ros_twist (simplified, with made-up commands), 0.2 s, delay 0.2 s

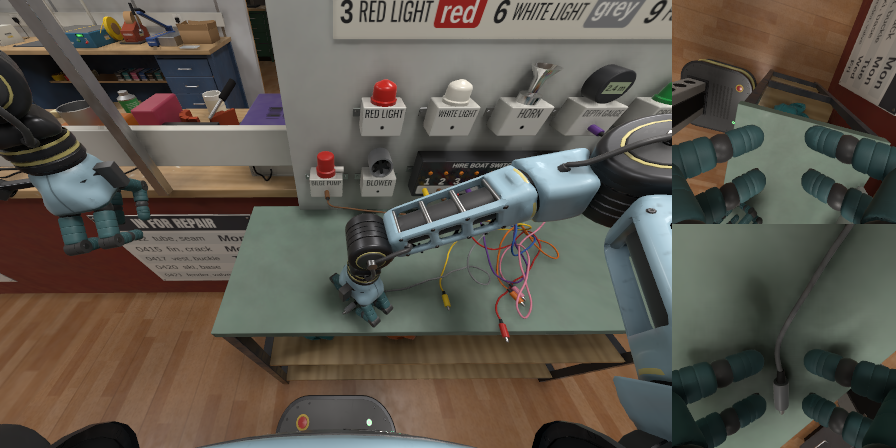R 338 -50 8, -1 -1 -100, -77 -64 1, 25, tips 18 -20 109, 19 21 109, -19 21 109, -19 -21 109. L 362 328 221, 0 0 -100, 96 27 0, 25, tips 19 21 109, 19 -21 109, -19 -21 109, -19 21 109. Base. Head 0 48. Camera 132 1 502, 67 0 -74, 0 -100 0

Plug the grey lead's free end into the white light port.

right_twist: {linear: {x: 0.006, y: 0.002, z: -0.050}, angular: {x: 0.04, y: -0.04, z: 0.05}}
right_gripper: {position: 0.025}
right_thumb: {thumb_x: 0.000, thumb_y: 0.000, thumb_z: 0.000}
right_index: {index_x: 0.000, index_y: 0.000, index_z: 0.000}
right_middle: {middle_x: 0.000, middle_y: 0.000, middle_z: 0.000}
right_ring: {ring_x: 0.000, ring_y: 0.000, ring_z: 0.000}
left_twist: {linear: {x: 0.000, y: 0.000, z: 0.000}, angular: {x: 0.00, y: 0.00, z: 0.00}}
left_gripper: {position: 0.026}
left_thumb: {thumb_x: 0.000, thumb_y: 0.000, thumb_z: 0.000}
left_index: {index_x: 0.000, index_y: 0.000, index_z: 0.000}
left_middle: {middle_x: 0.000, middle_y: 0.000, middle_z: 0.000}
left_ring: {ring_x: 0.000, ring_y: 0.000, ring_z: 0.000}
cmd_vel: {linear: {x: 0.000, y: 0.000}, angular: {z: 0.00}}
head: {pan: 0.00, tilt: 0.00}
